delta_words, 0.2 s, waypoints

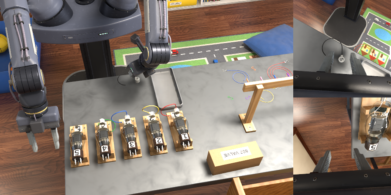R -313 868 545, 5 94 -34, 99 1 16, 53. L -50 909 897, -33 82 47, 82 0 57, 38. Camera 1768, -1 77 64, 100 1 0

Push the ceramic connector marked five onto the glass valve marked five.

R right 0 L down 13 away 2
